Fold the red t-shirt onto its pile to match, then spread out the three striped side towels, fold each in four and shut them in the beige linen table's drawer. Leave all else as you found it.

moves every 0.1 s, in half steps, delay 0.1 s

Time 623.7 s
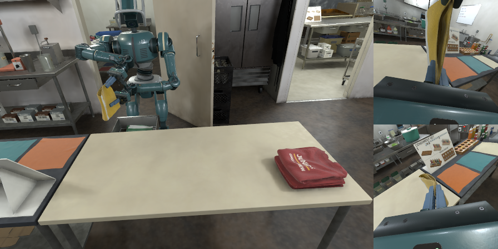C532 R381609525450540424417500555004e336572582 L380637523456509411411501545004e470639609

hold
hold
hold
hold
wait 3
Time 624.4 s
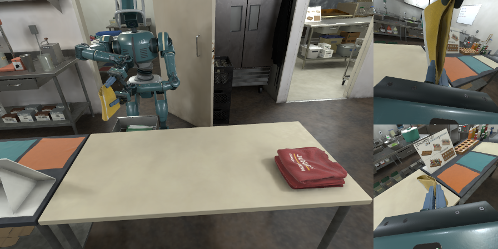C532 R381609525450540424417500555004e336572582 L380637523456508411411501545004e470639609

hold
hold
hold
R498502502504500496500 L505500513504506498500
R497504506509500493500 L513500528509510495500
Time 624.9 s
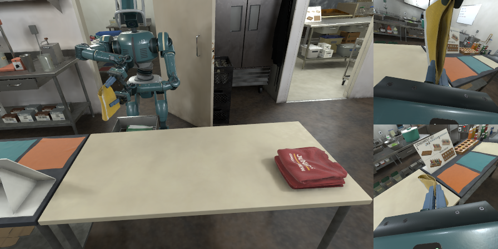C532 R381609526450543425417500555004e336572582 L381637525453511412412501547004e471639608

R495508509515502488500 L522500541513516489500
R493512511518502482500 L527502547516520486500e572456484
R493514509519502478500 L527504543516518482500e569446479
R495516509519504476500 L527506533516514480500e555442476
